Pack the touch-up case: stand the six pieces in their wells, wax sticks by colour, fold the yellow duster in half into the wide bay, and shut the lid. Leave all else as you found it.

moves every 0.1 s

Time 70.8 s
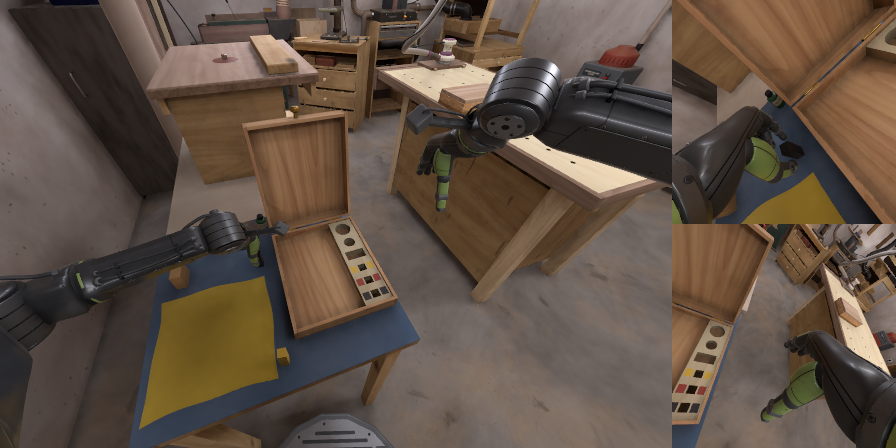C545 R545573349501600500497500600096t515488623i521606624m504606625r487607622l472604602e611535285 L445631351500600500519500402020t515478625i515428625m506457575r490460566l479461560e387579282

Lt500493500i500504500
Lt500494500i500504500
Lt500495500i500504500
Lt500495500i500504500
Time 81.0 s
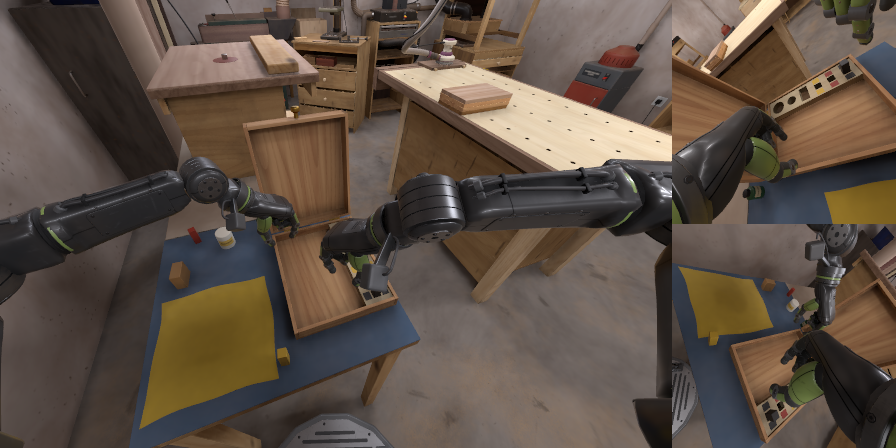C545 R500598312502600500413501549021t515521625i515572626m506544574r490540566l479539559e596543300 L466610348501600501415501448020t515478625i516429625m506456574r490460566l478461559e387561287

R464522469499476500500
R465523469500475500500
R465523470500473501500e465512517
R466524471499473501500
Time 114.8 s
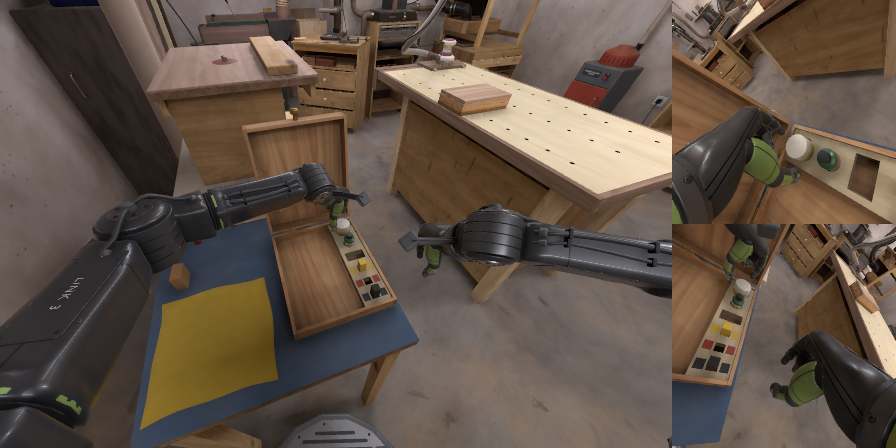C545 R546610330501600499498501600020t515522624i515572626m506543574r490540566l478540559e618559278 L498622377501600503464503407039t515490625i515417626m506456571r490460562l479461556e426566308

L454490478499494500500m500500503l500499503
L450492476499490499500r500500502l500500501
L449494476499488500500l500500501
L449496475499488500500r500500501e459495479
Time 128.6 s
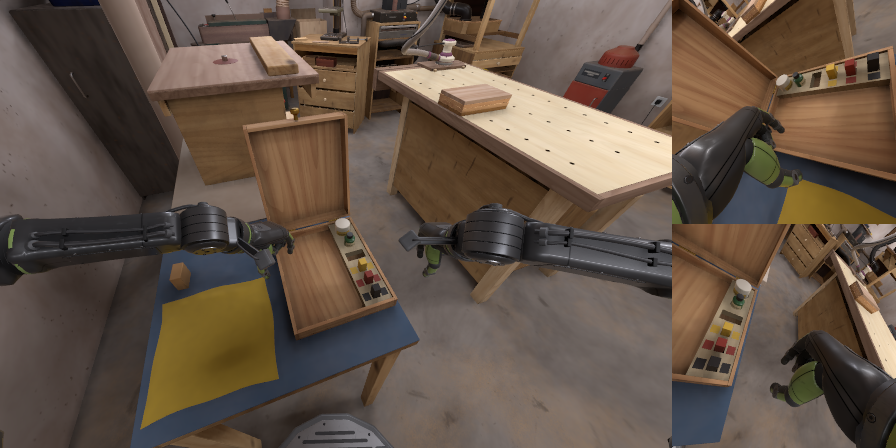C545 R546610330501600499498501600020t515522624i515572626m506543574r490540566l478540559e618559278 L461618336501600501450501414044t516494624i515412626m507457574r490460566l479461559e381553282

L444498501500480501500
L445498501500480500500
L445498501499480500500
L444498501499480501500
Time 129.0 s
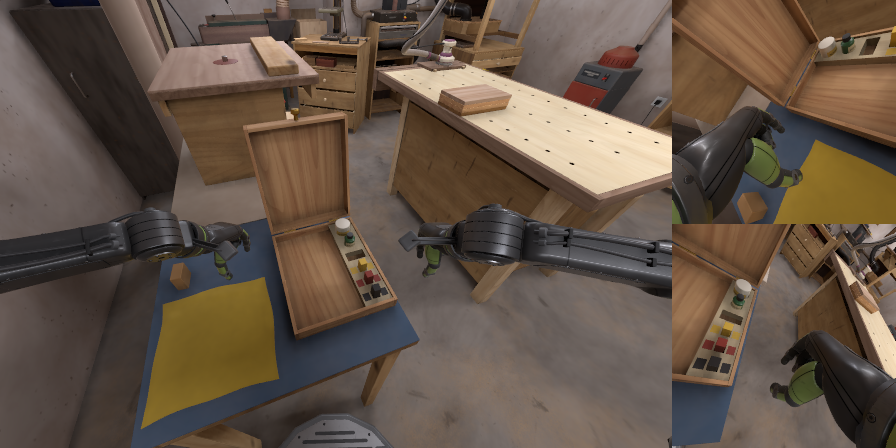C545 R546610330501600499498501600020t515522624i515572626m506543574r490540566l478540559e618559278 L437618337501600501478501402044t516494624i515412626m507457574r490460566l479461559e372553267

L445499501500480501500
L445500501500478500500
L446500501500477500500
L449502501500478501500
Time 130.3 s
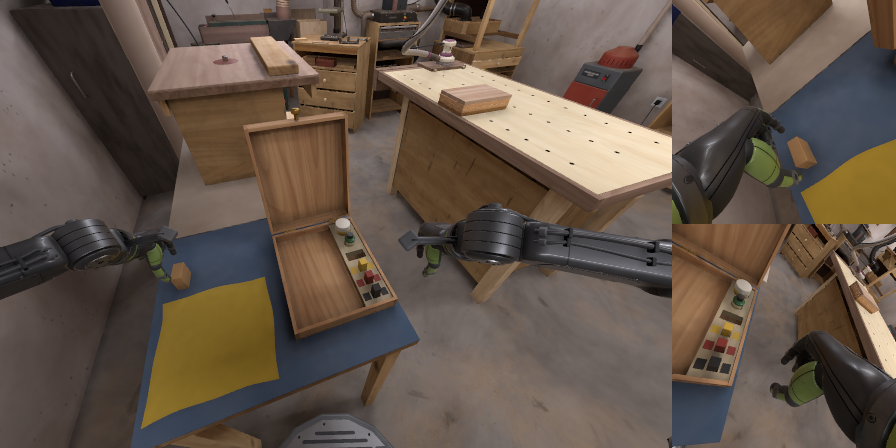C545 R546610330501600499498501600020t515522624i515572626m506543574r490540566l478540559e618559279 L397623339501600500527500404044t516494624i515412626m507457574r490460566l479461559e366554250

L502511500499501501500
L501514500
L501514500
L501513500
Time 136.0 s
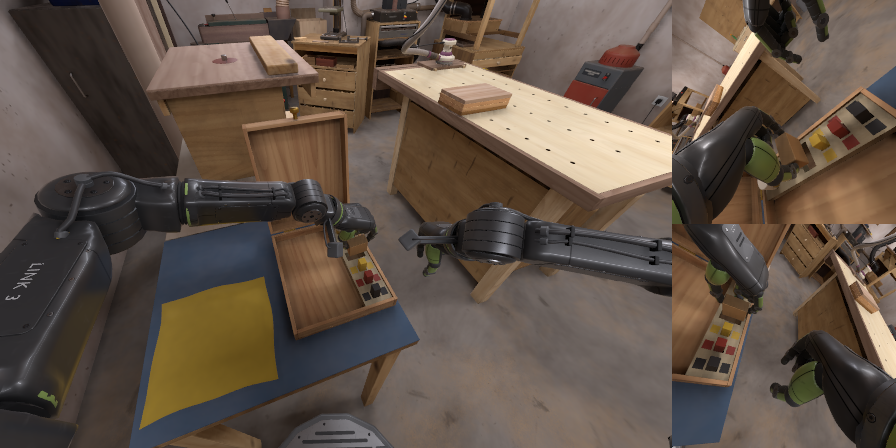C545 R546610330501600499498501600020t515522624i515572626m506543574r490540566l478540559e618558278 L512620353503598520406510468029t515483624i515424625m507455563r490457556l478458551e420555308

hold
hold
hold
L498499499
hold
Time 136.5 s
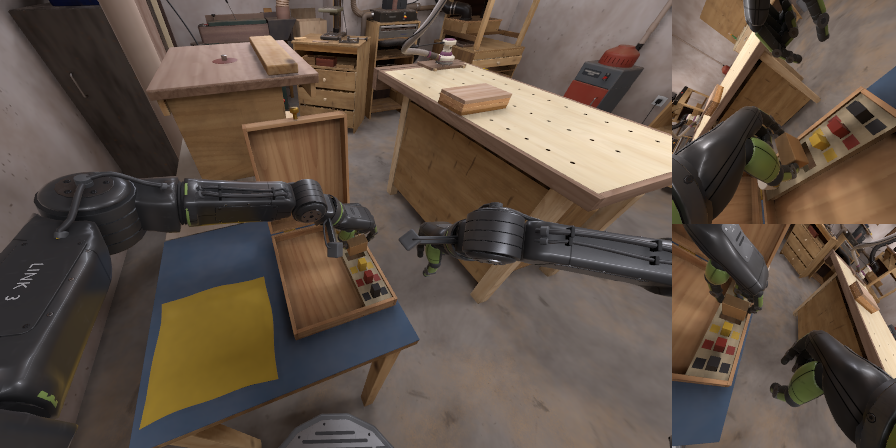C545 R546610330501600499498501600020t515522624i515572626m506543574r490540566l478540559e618558278 L512620353503598520406510468029t515483624i515424625m507455563r490457556l478458551e420555308

hold
hold
L498503499499501500500
L497507500498502500500
L498508500
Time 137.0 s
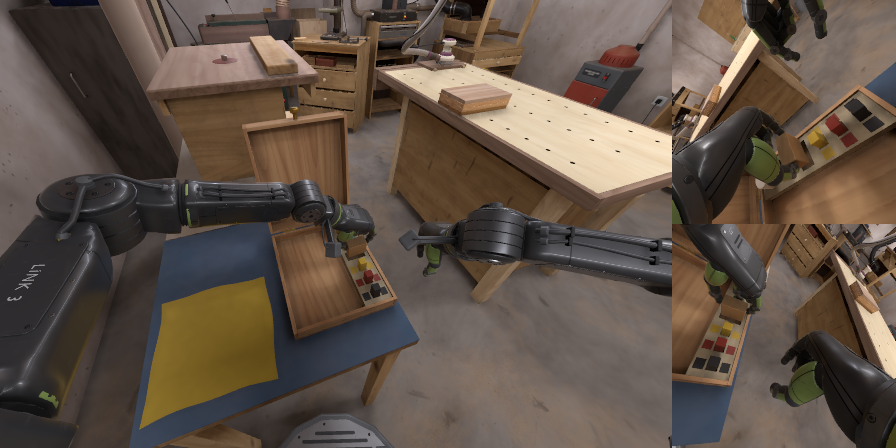C545 R546610330501600499498501600020t515522624i515572626m506543574r490540566l478540559e618558278 L511621353503598519405509469029t515483624i515424625m507455563r490457556l478458551e420556308

L499505499e501502500
L498503498e501500500
L498501497
L497501495
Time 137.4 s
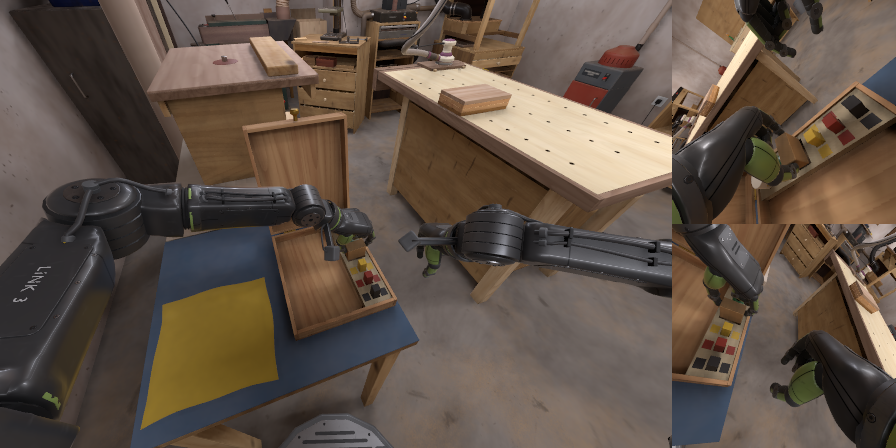C545 R546611330501600499498501600020t515522624i515572626m506543574r490540566l478540559e618559278 L511624353504598518405509469029t515483624i515424625m507455563r490457556l478458551e420557308

L497501494499500500500
L497501497497500500500
L498503500495500501500
L498504502492500502500
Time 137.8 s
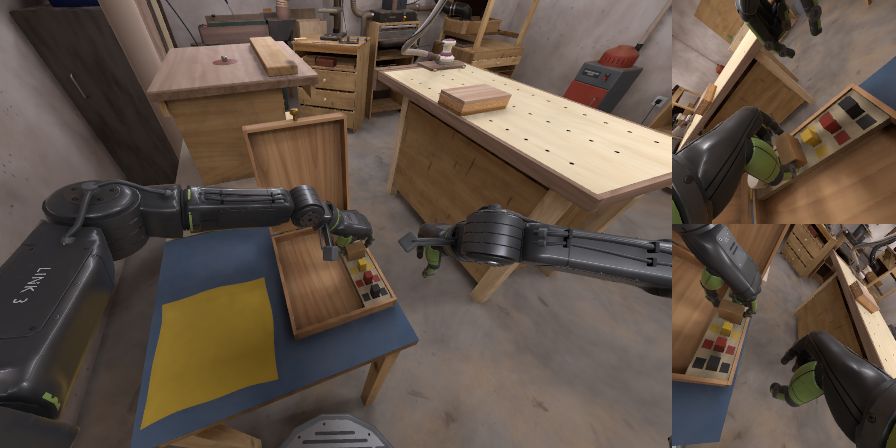C545 R546611330501600499498501600020t515522624i515572626m506543574r490540566l478540559e618559278 L510625352504599515405508469029t515483624i514423626m507455563r490457556l478458551e420558308

L498505503491500502500
L499506504491500502500
L500507503492501502500e514507503
L500507502494501501500
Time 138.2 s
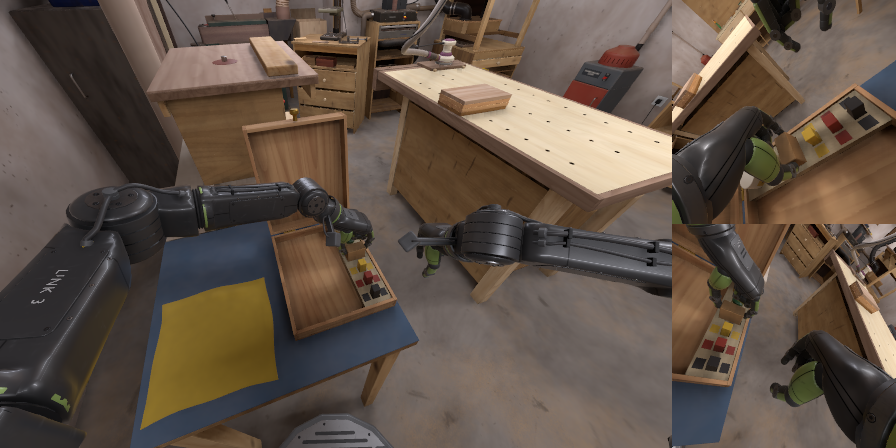C545 R546611330501600499498501600020t515522624i515572626m506543574r490540566l478540559e618558278 L511627354501600502405502468029t515482624i514422626m507455563r490457556l478458551e424561309

L500507501496500501500
hold
hold
hold
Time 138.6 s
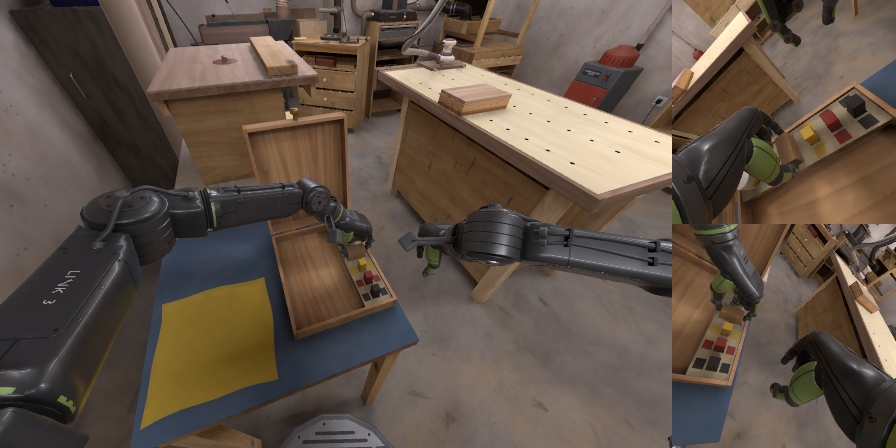C545 R546610330501600499498501600020t515522624i515572626m506543574r490540566l478540559e618558278 L511630354501600499405500468029t515482624i514423626m507455563r490457556l478458551e426562309

Rt500495500i500505500 L499499500t500495499i501507499
L499500500t499500500i500501500
L499499499t500502500i500498500
R498498499 L499497499t500504500i500496500
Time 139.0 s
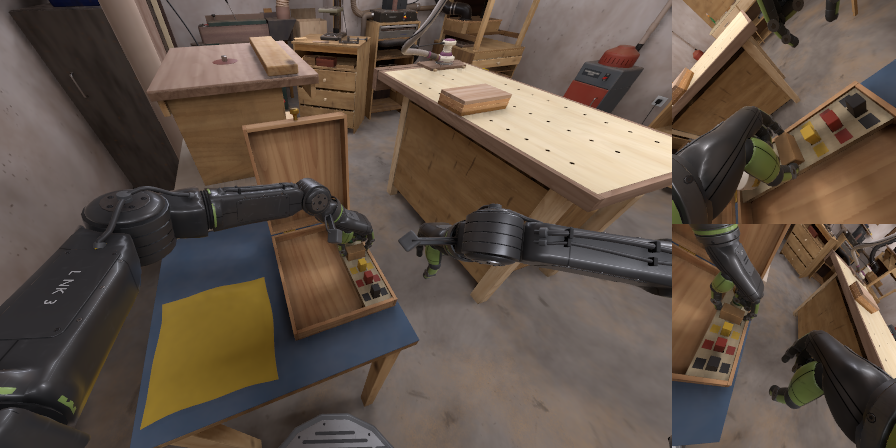C545 R546610330501600499498501600026t515518624i515576626m506543574r490540566l478540559e618558278 L511630355500600499405500468031t515484624i514421626m507455563r490457556l478458551e426562309

R490495498500498499500 L499496499t500509500i500491500m500501503r500501502l500501501
R480493497499494499500 L499493499m500501507r500503503l500500503
R466500496496484498500 L497486499i500496500m500502507r500501505l500501504
R455509495494475496500 L493480498i501500500m500500506r500501503
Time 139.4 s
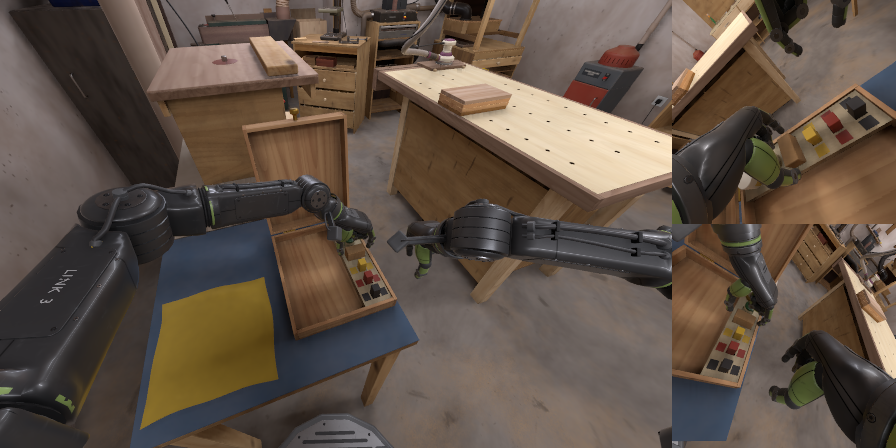C545 R538609329503600497486503599027t515518624i515577626m506543574r490540566l478540559e613558284 L510627355500600499405500468043t514492624i514413626m507457569r490459559l478459554e425561309

R449515493494472496500e470503532 L479481493m500500505r500499505l501502505
R447517491494472497500 L463485488r500501505l501502503
R447516488495474498500 L453492485r500501505l501501503e457494485
R447515485497475499500 L449498484e457496482
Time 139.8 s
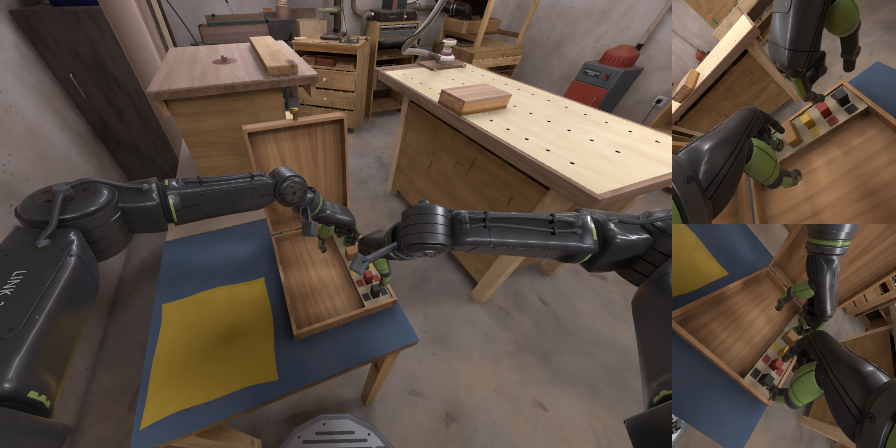C545 R519616326510599491452513587027t515518624i515577626m506543574r490540566l478540559e599560297 L500621351501600499405500468043t515493624i515414626m507457574r490459564l478461558e412557305

R449514483497475500500 L448502484500501500500l500500501e457499478
R450513481497475500500 L449504483e460503476
R450510479498475501500 L449503484e460503472
R451511476498476501500 L449505484e464505471
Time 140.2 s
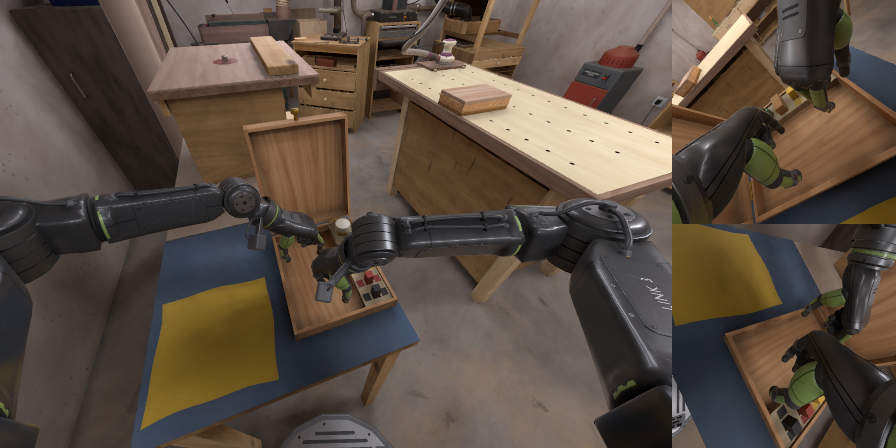C545 R494622318515598491421517559027t515518624i515577626m506543574r490540566l478540559e583564306 L475622344501600500405501469043t515493624i515414626m507457574r490460566l478461559e394556294

R453509474498477502500 L449504484e466505468
R453506472499477503500 L449503484e469503467
R454507470499478504500 L449505484e472502467
R456506469499478504500 L450506483e476503468
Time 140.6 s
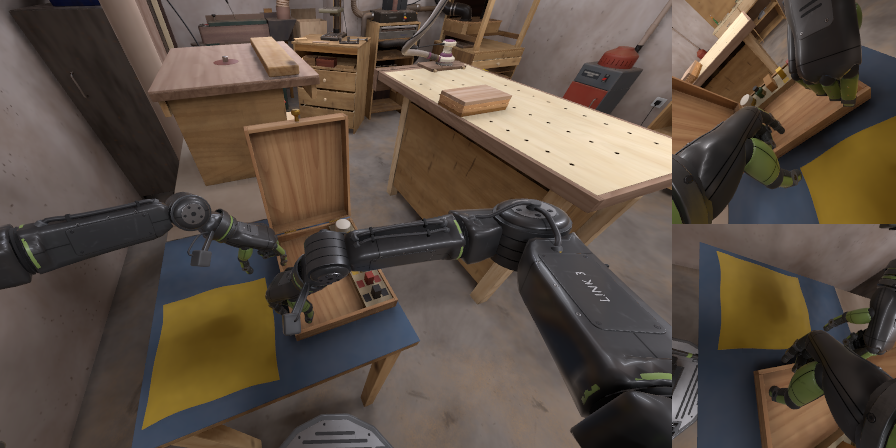C545 R474627307515599494405516528027t515518624i515577626m506543574r490540566l478540559e566568311 L453625338501600500405501469043t515493624i515414626m507457574r490460566l478461559e380558279

R457503467500478505500 L451504484e479502468
R458501466501479505500 L451505484500501500500e481501467
R460501464501480506500 L453507485
R461500463500480506500e464517493 L459510487
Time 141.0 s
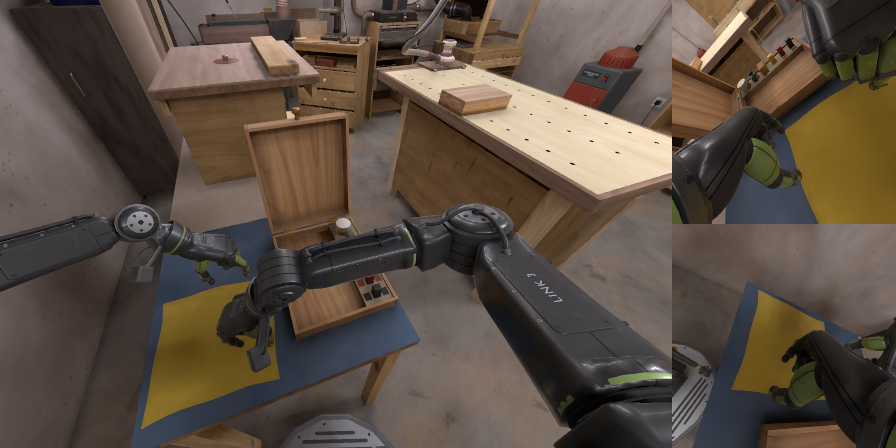C545 R455628293509600498400509496027t515518624i515577626m506543574r490540566l478540559e549571311 L432627331501600500405501470043t515493624i515414626m507457574r490460566l478461559e372558265

R463502464500479507500e466531487 L471513491
R467505467501479507500e469535483 L483515494
R477511476501487504500e477531483 L494510497
R486513485500495502500e485525485
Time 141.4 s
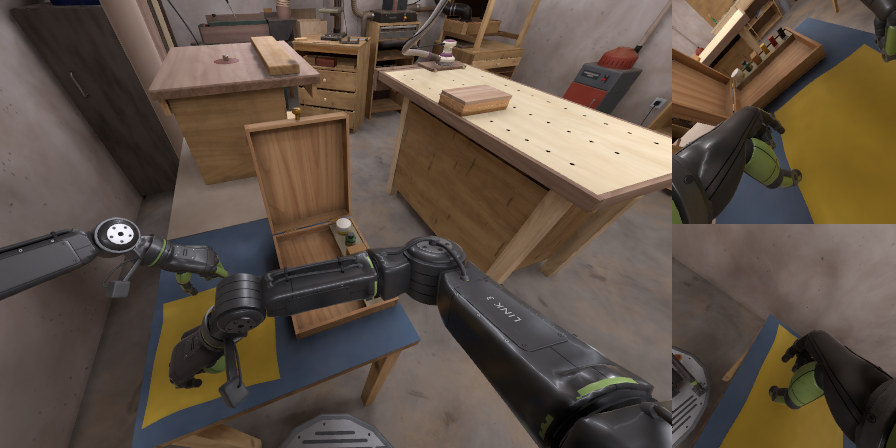C545 R442630280502600500404502470027t515518624i515577626m506543574r490540566l478540559e536584305 L423633329501600500405501470043t515493624i515414626m507457574r490460566l478461559e370560261

R495510493e493516491
hold
R501499499 L501498499
hold
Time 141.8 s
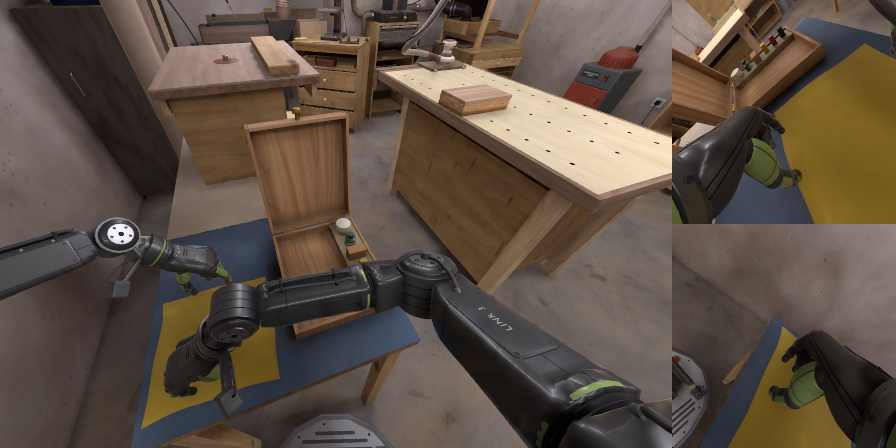C545 R439634278501600500405501469027t515518624i515577626m506543574r490540566l478540559e534588303 L423633329501600500405500470043t515493624i515414626m507457574r490460566l478461559e370560261

hold
hold
L502499499
R502500499 L503499499
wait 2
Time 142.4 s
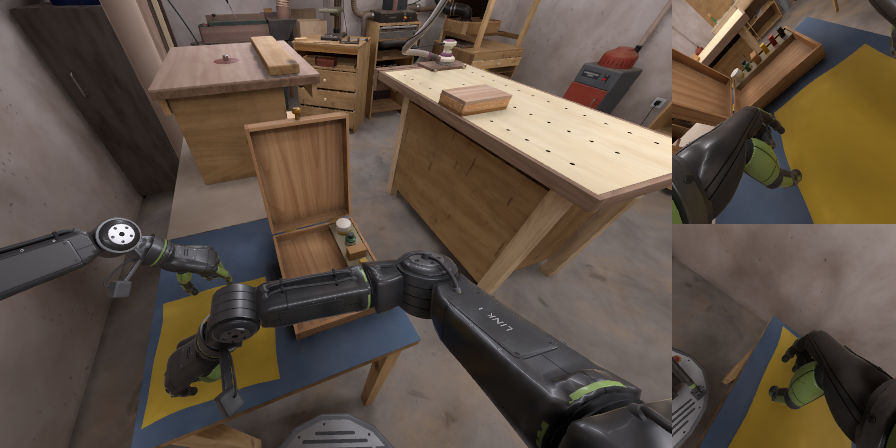C545 R439634278501600500405501469027t515518624i515577626m506543574r490540566l478540559e535588303 L423633329501600500405500470043t515493624i515414626m507457574r490460566l478461559e370560261

hold
R501503500 L501504500t501489500i500510500
R501508501500500501500 L502509500500499501500t501495500i500504500r500500499
R501510501 L502511500r500499500
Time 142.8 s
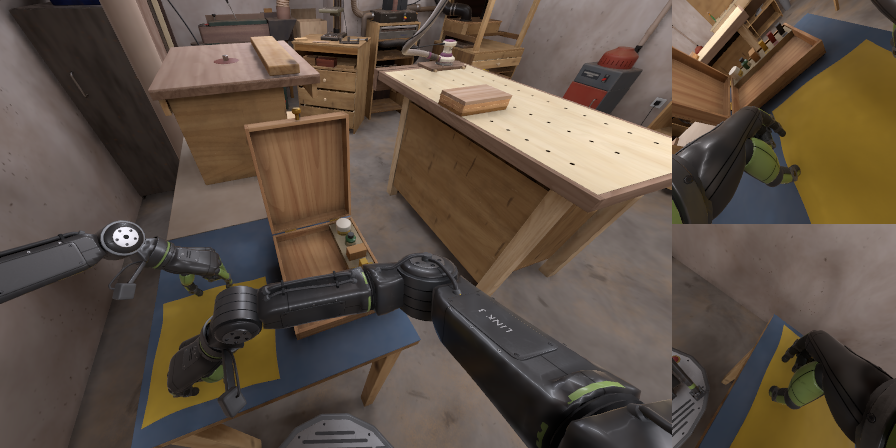C545 R439636278501600500405500469027t515518624i515577626m506543574r490540566l478540559e535589303 L423636329500600500405500469034t515487624i515420626m507457574r490460566l478461559e370561262

R501509500 L502509500t500497500i500504500r500499500
R501507499 L501508500r500500501
R501506499e500509494 L501506500r500501500
R501506499e500512492 L501506499t500498500i500503499
